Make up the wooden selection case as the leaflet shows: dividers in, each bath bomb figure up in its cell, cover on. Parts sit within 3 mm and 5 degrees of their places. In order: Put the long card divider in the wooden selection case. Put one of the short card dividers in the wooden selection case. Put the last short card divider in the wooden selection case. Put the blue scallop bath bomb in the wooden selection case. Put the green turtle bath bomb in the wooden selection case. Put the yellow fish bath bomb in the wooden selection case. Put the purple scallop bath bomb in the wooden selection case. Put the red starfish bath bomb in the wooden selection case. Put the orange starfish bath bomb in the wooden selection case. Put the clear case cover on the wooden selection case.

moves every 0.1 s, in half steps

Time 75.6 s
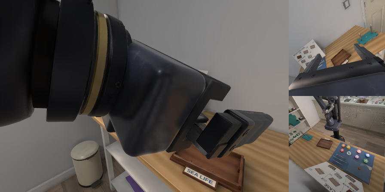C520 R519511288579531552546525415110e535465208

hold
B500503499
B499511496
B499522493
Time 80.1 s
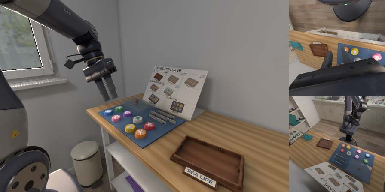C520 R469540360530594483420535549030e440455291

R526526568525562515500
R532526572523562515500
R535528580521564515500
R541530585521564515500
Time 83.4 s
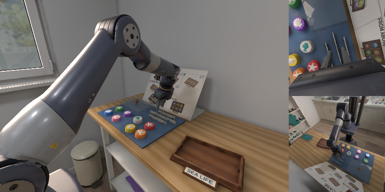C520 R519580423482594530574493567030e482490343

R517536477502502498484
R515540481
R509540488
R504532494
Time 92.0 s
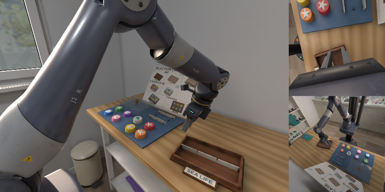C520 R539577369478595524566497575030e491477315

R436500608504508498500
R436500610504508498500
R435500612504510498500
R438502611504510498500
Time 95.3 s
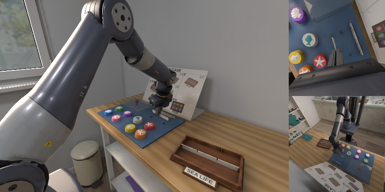C520 R517582408489594531585492553002e479481336

R558474399496558502500
R560486397494564502500
R558494399496566502500
R556498399496566502500
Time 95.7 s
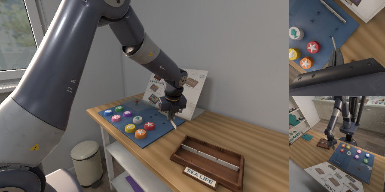C520 R530579386502595531600495507002e478473323

R558500399496568502500
R558500397496568502500
R558502395496564504500
R558508397498560504500
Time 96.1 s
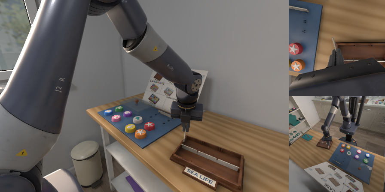C520 R543580364513596525591498459002e479470314

R549518411498550502500
R538524430498536500500
R522526457498518500500
R511524479500508500500
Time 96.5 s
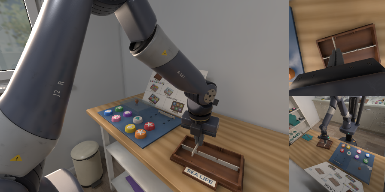C520 R550585351518596521580498440002e484470310

R502514494500502500500
R500504498
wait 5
R498500500
R498504500502500502500
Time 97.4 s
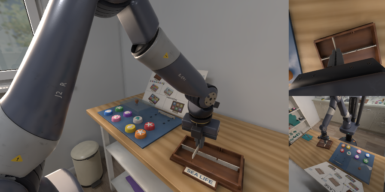C520 R550587351518596521580498440002e485471310

R498506498
R500506498
R500506500
R500504502
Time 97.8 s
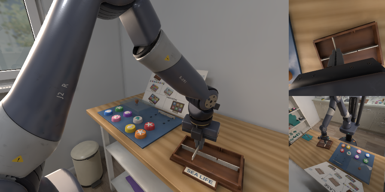C520 R550588351517596521580499440002e486472310

R502502502
R500502500502500498500
R500504500504500496500
R500506500504500496500
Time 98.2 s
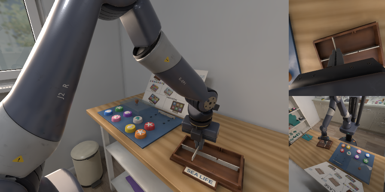C520 R551589351518596523580499439002e486472310

R500506498504500496500
R500506498506500496500
R498506498506500496500
R498506498504500496500
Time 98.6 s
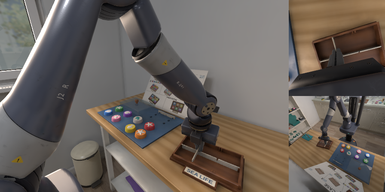C520 R551591351521594526580499439002e487472310

R498508498
R498510500
R500510500
hold
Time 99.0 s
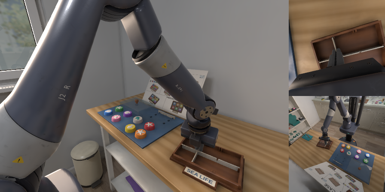C520 R551592351521594526579499439002e487473310

hold
R500500498500500500500
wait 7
R500498498500500500512
hold
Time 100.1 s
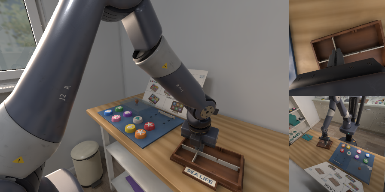C520 R551592351521594526579499439008e488473310

hold
R498500500
hold
R498492500
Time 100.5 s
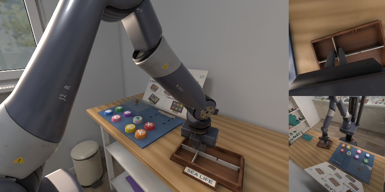C520 R550592351521594526579499439014e488473310

R498482500502500498516
R496464508502494498500
R493444518500486500500
R485436549500472498500
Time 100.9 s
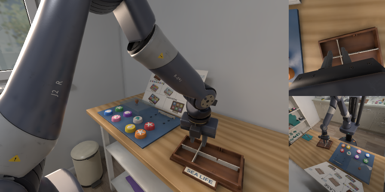C520 R549583354520594528584499445030e483470309

R475448585500458498500
R467464612498446498500
R463482620498440498500
R463492622500436498500
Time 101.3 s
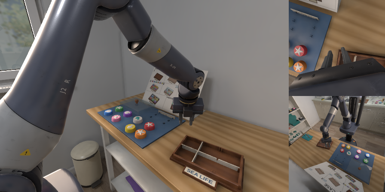C520 R542577379509594533599496483030e481471316

R463496624500434498500
R463498624502434498500
R463500620502434496500
R463502618502438496500
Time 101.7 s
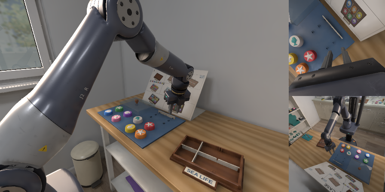C520 R534577406494594534594494533030e484481330

R463504618502442498500
R468510604502452498500
R475516587502462498500
R483518555502474500500
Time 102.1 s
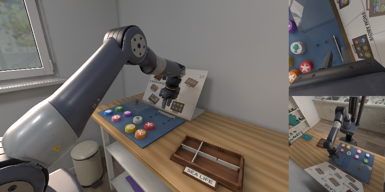C520 R528580427484594530578493563030e487496345

R490520529502486500500
R495514512502494500500
hold
hold
hold
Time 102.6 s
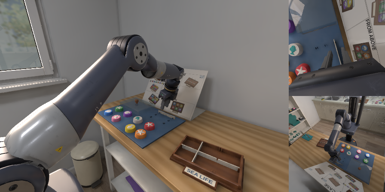C520 R527582430483594530575493566030e487500348

hold
hold
R502498496
R502496496
hold
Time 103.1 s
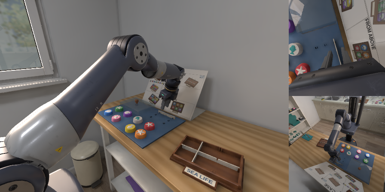C520 R527582430483594530575493566030e488500348

hold
hold
R500506498500500500484
R500516498
R498528498
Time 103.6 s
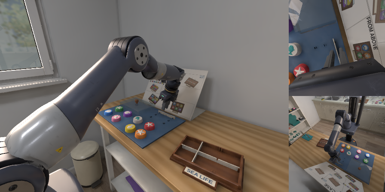C520 R527585430483594530575493566014e488501348

R498532498
R500530498
R500524498
R500516496
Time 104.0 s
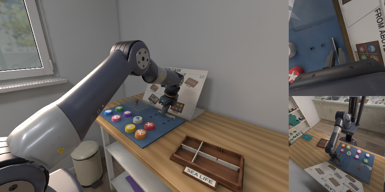C520 R527591430483594530575493566014e489504349

R500508496502500500486
R500504498
hold
hold
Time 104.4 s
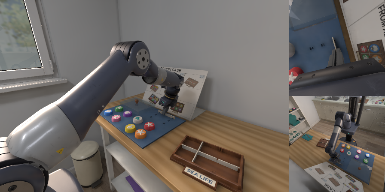C520 R527592429482594530575493566002e489504349

hold
R500498500500500498500
hold
hold
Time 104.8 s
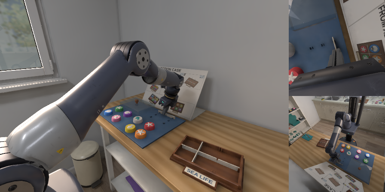C520 R527592429483594530575493566002e489504350

R502488500
R502476498
R505456488502506500500
R512446469500512500500
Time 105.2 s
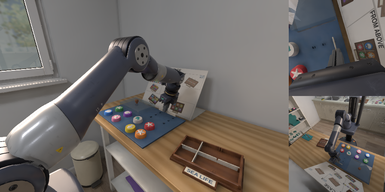C520 R528586428484594531577492564002e488501348

R524450435498524500500
R537464406496536500500
R545476386496546502500
R547490383496552502500
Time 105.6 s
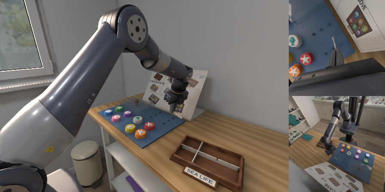C520 R536579408492594533592494539002e487487336

R549496381496556502500
R547498381496558502500
R547500381496560502500
R547500381496560502500
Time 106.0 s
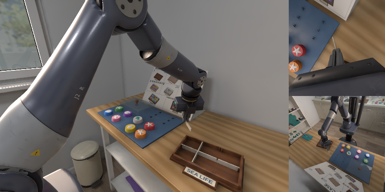C520 R547579382505595531600496495002e487478322

R547498379496560504500
R547498381496558504500
R547502381496552504500
R545508384498548502500
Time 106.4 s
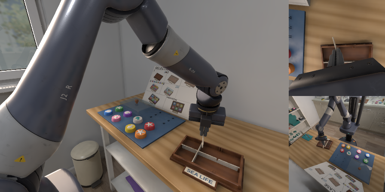C520 R558580356514596525589499455002e487473311

R538514400498538502500
R531520422498528502500
R519524451498516502500
R507522474500506500500
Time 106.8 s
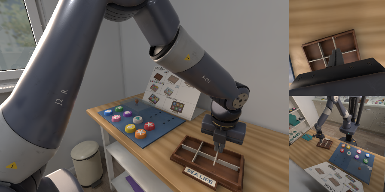C520 R563584341517596522580500440002e491474305

R503512490
hold
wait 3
R498498500
R498498502
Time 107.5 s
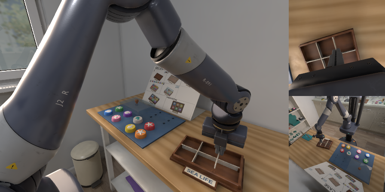C520 R563585340517596522580499440002e492474305

hold
R498500500
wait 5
R500500500
R500504500500502500500
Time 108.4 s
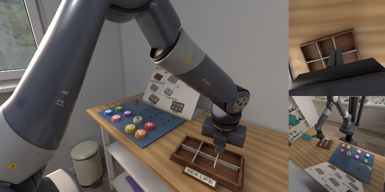C520 R563586341517596522580500440002e492474305

R498506498
R498506498
R500506500
R502504502
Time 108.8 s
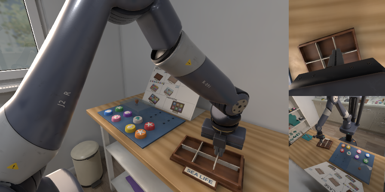C520 R563587341517596522579500439002e492475306

R502502504
R502502502
R500504500502500496500
R500506498506500496500
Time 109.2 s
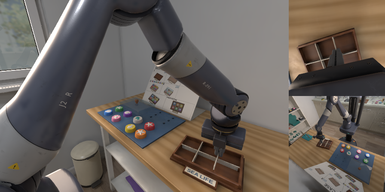C520 R564588341518596522579499439002e493475306

R498506498506500496500
R498506498506500494500
R496506498
R498506498504500498500
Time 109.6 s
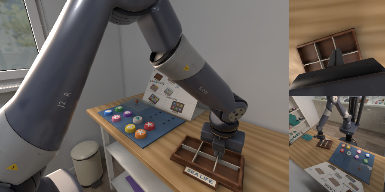C520 R564589341521594526579499439002e493475305

R498508500
R498510500
R498510500
hold
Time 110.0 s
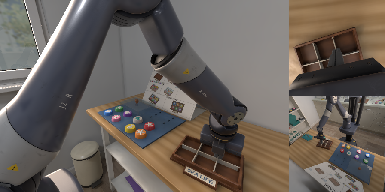C520 R564591341521594527580499440002e494476305

hold
R498502500500500500512
hold
hold
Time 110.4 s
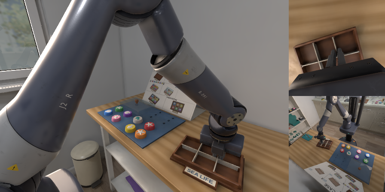C520 R563592341521594527580499440014e494476305

hold
R500496498
R500488498
R498474500500498498540
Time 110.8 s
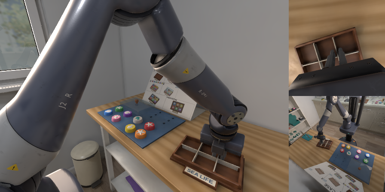C520 R564590341521594527580499440014e494476305

R492452504498490496540
R479436513496480496540
R452436535492464492540
R425448556489448487533
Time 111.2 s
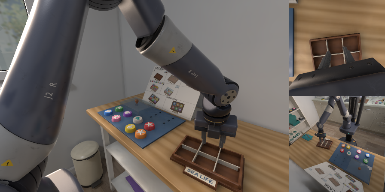C520 R556578347521594527590492458046e485470304

R408464569489440483500
R408482571489438483500
R408494571487434483500
R410500567487434483500
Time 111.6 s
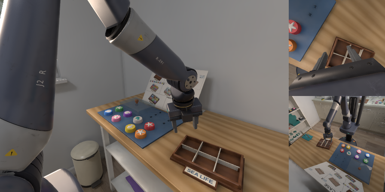C520 R536574362520594528597478506066e472464308

R414500565489436483500
R414500565489436481500
R414500565489436481500
R416498563489436483500
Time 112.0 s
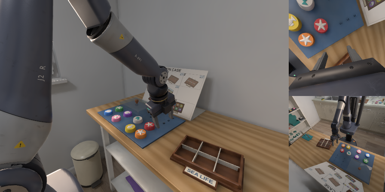C520 R518574377520594529579467552066e464463312

R416498563487436483500
R418500563489436481500
R418500563489434481500
R418500563489434483500
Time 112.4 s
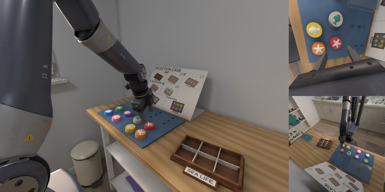C520 R499574392519594529539466585066e458463317

R416498563489436483500
R418498563489436481500
R416498565489436481500
R416500563489436481500
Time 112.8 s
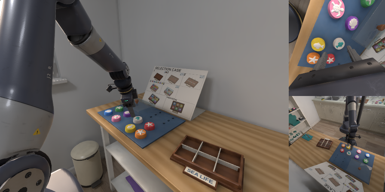C520 R481574406518594529490472595066e452465324

R416500563489436481500
R416500565489436483500
R414498569491436483500
R410498571491436483500
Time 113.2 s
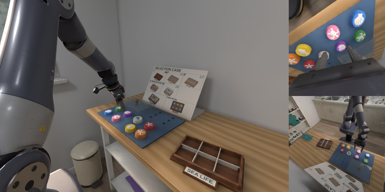C520 R462575421517594530442484580066e446469333

R406502573491438481500
R410506569493442484500
R422512560495452488500
R441516545495464490500
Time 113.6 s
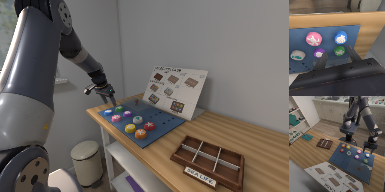C520 R444577436516594531414497552066e438476343

R464520528496476494500
R483516513500486498500
R494508504
hold
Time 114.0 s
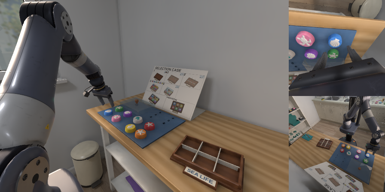C520 R440580439515594531410500544066e436479347

hold
hold
hold
hold
R502498496
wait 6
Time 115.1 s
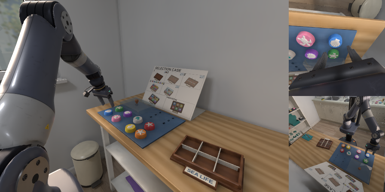C520 R440580438515594531410499544066e436479347

R500506498500500500497
R500516498
R500528498
R500534498500498500500
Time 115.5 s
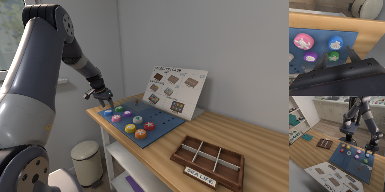C520 R440585438515594531410500544063e436481349

R500530498
R500522498
R500516496
R500510496500500500482
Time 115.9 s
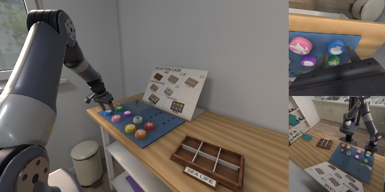C520 R440590438515594531410500543063e435483351

R500504498
hold
hold
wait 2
R500488498500500500493
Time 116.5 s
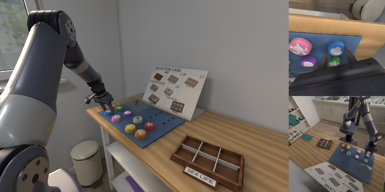C520 R440590438515594531410500543049e435483351

R502476496500500500504
R511460491
R525450479500496500500
R552452459500492500500
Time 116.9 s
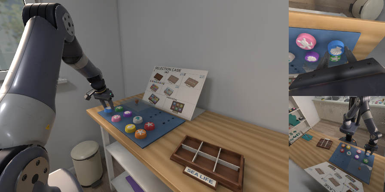C520 R442583436514594531409500542049e437479347

R580462440500490500500
R592478431500488500500
R596488429500486500500
R596494427500486500500
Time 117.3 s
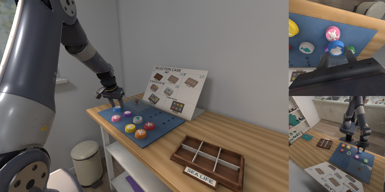C520 R461577423511594533406500533049e446470336

R598498426500484500500
R596500427498482498500
R598500426498482498500
R596498425500482500500
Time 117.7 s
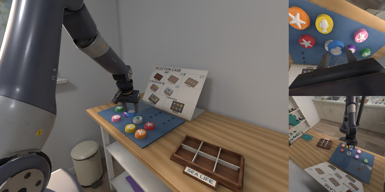C520 R483577407507594534402500521049e455466326

R596498427500482500500
R598498428500482498500
R598498426498482498500
R598498428498482500500
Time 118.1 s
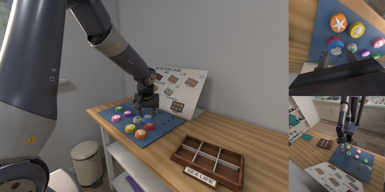C520 R504577391503594534400500508049e464465319

R598498428500482500500
R598500428500484498500
R598500428500484498500
R596504427500486500500
